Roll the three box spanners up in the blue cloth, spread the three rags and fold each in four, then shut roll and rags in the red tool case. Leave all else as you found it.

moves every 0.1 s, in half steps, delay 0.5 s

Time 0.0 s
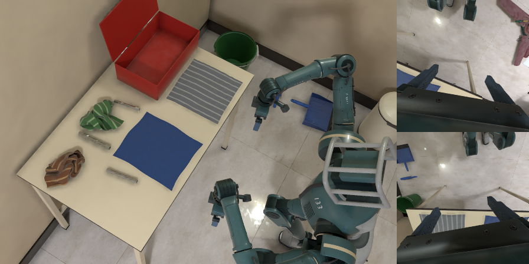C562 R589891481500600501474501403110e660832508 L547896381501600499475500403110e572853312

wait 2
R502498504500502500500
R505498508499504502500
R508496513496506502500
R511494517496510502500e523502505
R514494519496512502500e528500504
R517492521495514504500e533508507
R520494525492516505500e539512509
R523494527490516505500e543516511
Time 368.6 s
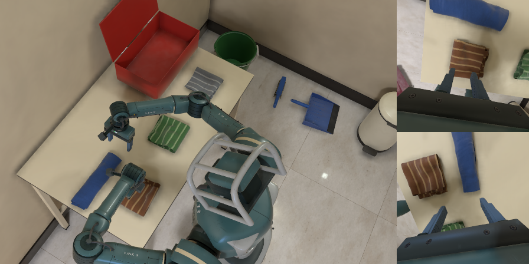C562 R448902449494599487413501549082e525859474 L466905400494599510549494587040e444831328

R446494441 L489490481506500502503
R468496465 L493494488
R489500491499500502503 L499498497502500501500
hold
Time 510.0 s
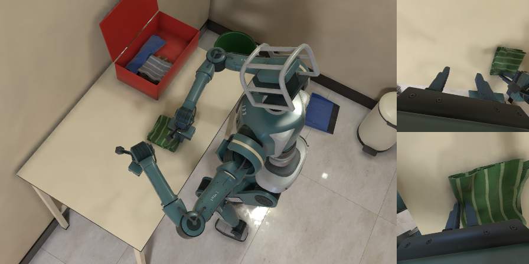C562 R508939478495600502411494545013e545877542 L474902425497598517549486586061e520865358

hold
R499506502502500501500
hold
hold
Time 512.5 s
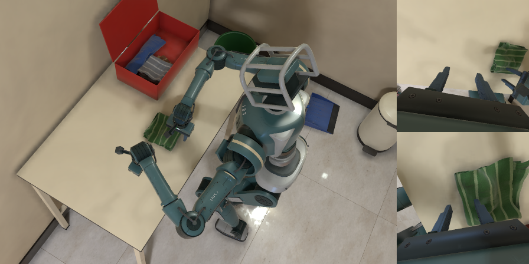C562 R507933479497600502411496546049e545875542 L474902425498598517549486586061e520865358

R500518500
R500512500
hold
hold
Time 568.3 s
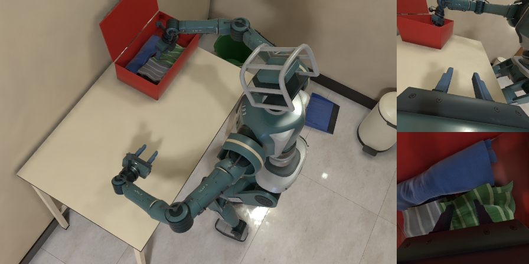C562 R485936592476597502562514577048e572874583 L481915450547528584587500451045e511868365

R504508505497500501490
R505508503497500501494
R505508503497500501491
R504508505
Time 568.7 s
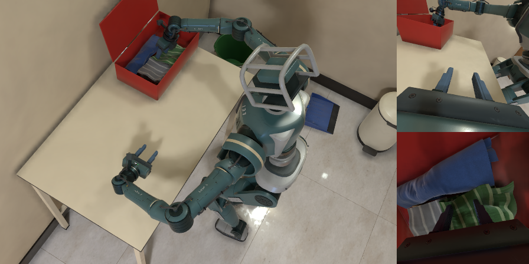C562 R485935593472596496562521576048e573875584 L481915450547528584587500451045e511868365

R503506502497500501495
R504506505497500501500
R504506505497500501500
hold
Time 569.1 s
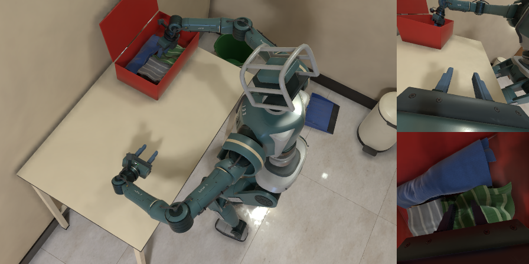C562 R486936593471596495562522576036e574875584 L481915450547528584587500451045e511868365

R503508502
hold
hold
R502508501501500498500
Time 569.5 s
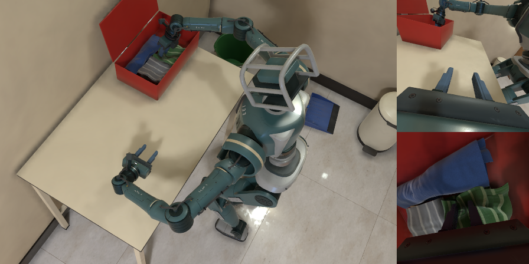C562 R486936594471595493561524575024e575876585 L481915450547528584587500451045e511868365

R502510501508500495500
R502510501513500492500
R503510502515500491500
R503510502515500491500
R503510502515500491500
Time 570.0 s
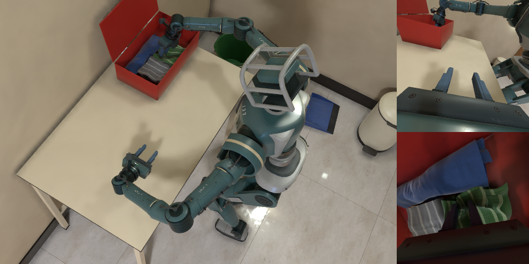C562 R487936595471595493561525575024e575876585 L481915450547528584587500451045e511868365

R501510503515500491500
R501510503515500491500
R502510501514500490500
R502510501510500492500
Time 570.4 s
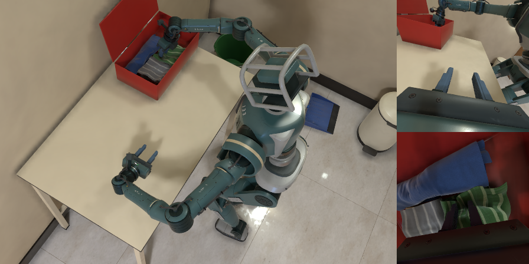C562 R487936595475597502562515577024e574874584 L481915450547528584587500451045e511868365

R502510501508500495500
R502510501
R502510504502500497506
R504508505
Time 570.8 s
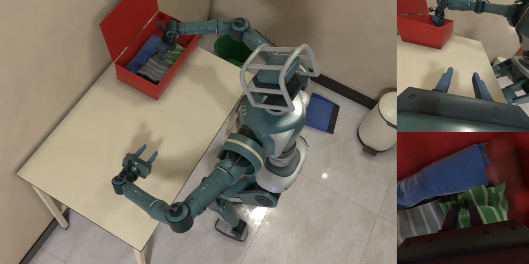C562 R487936594481597512563503578024e571873582 L481915450547528584587500451045e510868365

R504508505501500498509
R504508505
R503508502500500500506
R504506505
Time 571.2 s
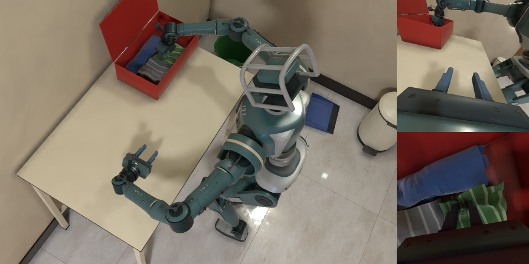C562 R487936594483597516563498578024e569872581 L481915450547528584587500451045e510868365

R502506504498500499506
R504506505
R505506503501500498505
R504506505
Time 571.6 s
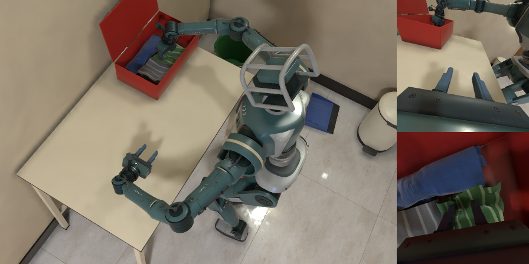C562 R488936596483597516563498578040e570872581 L481915450547528584587500451045e510868365

R503506502
hold
hold
hold
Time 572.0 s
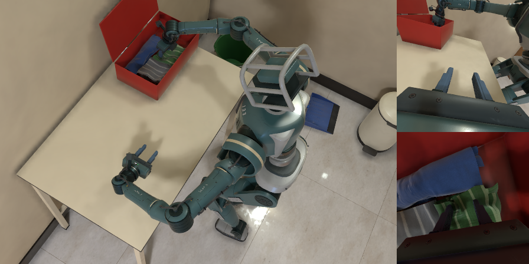C562 R488936597483597515563499578051e571872582 L481915450547528584587500451045e511868365

R502490501
R502478501
R501472503
R502468501
R501464498
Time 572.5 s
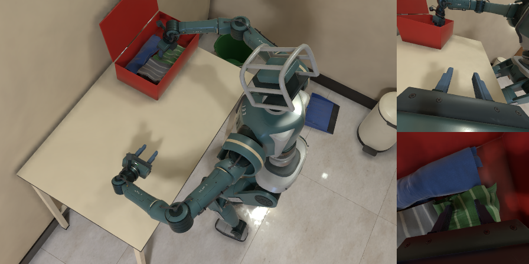C562 R489936597483597515563499578052e571872582 L481915450547528584587500451045e511868365

R499462497
R502458494500494500500
R501452491498488499503
R503448488497484498500
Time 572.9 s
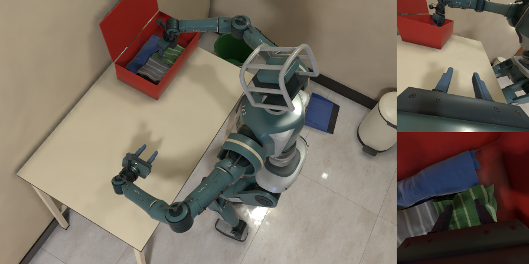C562 R489932597484597516563498578052e571870583 L481915451547528584587500451045e511868365

R503446485498482499500
R502444482498484499500
R501442479499488502500
R501442477
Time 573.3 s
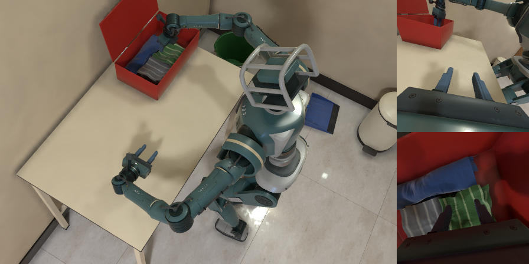C562 R489924596483597515562498579052e572866583 L481915451547528584587500451045e511868365

R501442477501498503500
R500444474
R499448476503500502500
R500468486
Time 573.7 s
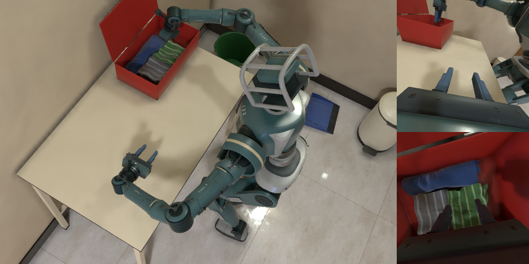C562 R490911593483598512551499586055e573861584 L481915451547528584587500451045e511868365

R501490496
hold
hold
hold
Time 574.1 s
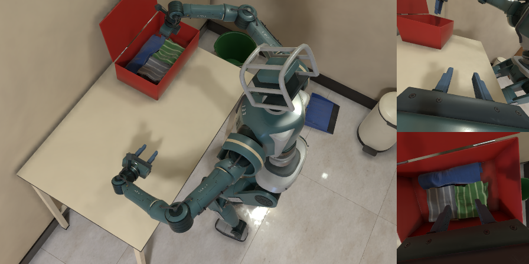C562 R490899588480597511549500587055e574855583 L481915451547528584587500451045e511868365

R500494500e500490500 L500492500e500492500
R500480500e500478500 L500480500e500480500
R500466500e500464500 L500466500e499466502
R500456500e500456500 L500456500e500458500
R500448500e498452499 L500448500e501454498
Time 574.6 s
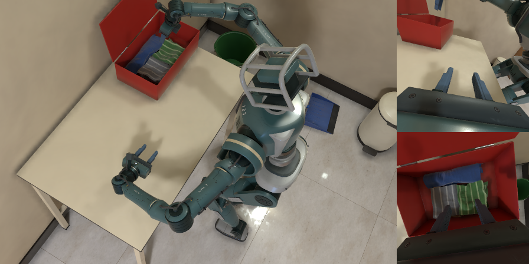C562 R490894586480597512549499587055e574853583 L481915451547528584587500451045e510868365

R500446500e499452497 L500446500e501454498
R500456500e500460500 L500456500e501460498
R500460500e500460500 L500460500e500462500
R500462500e500458500 L500462500e500458500
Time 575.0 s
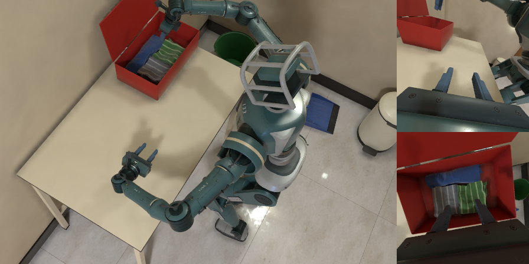C562 R490890586480597512549499587055e574848583 L481911451547528584587500451045e511864365

R500462500e500460500 L500462500e499460502
R500462500e500462500 L500460500e500462500
R500462500e500462500 L500462500e500462500
R500462500e500462500 L500462500e500462500
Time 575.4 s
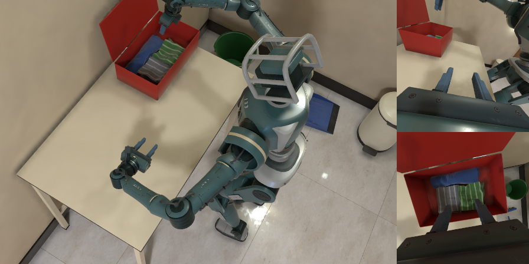C562 R490879586479597512549499587055e574838583 L481900451547528584587500451045e511854365

R500464500e500464500 L500464500e499462502
R500472500e501468503 L500472500e496464502
R500486500e501478503 L500486500e495476504
hold
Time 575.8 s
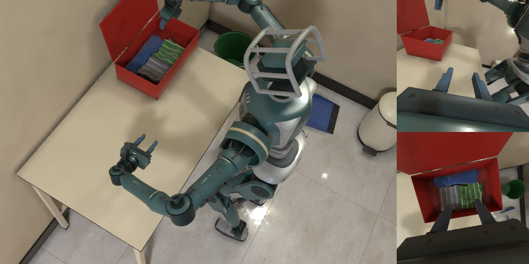C562 R490870586480597512549499587055e574829583 L481891451547528584587500451045e511845365

hold
hold
hold
R493496510507488500500
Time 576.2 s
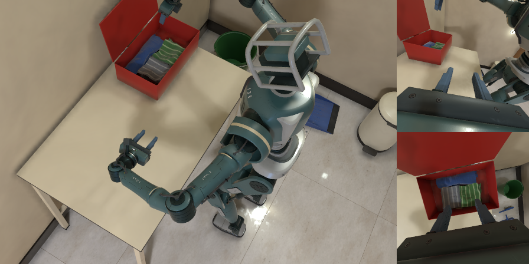C562 R490862586480597512549499587055e574821583 L481883451547528584587500451045e511837365

R487492520516476501500
R486492525521470501500
R486492525521470501500
R485492526519472500500
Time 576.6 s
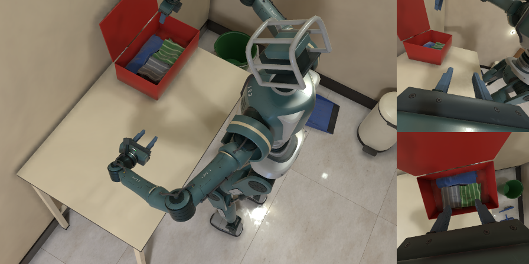C562 R490862586480597512549499587055e574820583 L481883451547528584587500451045e510836365

R485490526520472499500
R485490523522470500500
R485490523521470501500
R486492525521470501500
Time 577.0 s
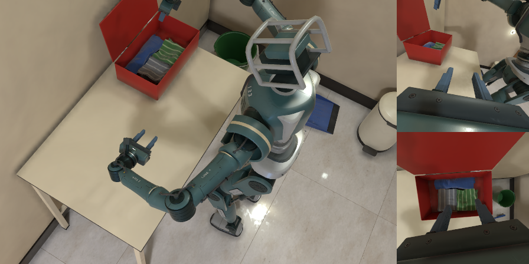C562 R488861589477595519535490593055e574819582 L481883451547528584587500451045e511836365

R486492525521470501500
R486492522519472500500
R484490521519472500500
R485490523521470501500
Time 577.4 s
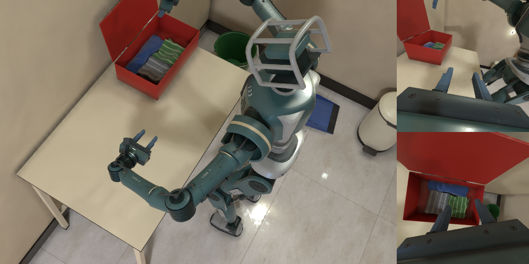C562 R484859595472592528514475596055e573818582 L481883451547528584587500451045e511836365

R485490523521470501500
R486492522519472500500
R484492521519472500500
R483492522521470501500
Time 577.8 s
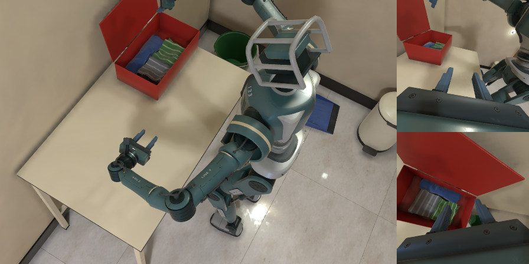C562 R481857600465587534492461592055e575818583 L481883451547528584587500451045e511836365

R486492522519470500500
R486492522519472500500 L500500500
R484490521521472501500
R484490521521470501500
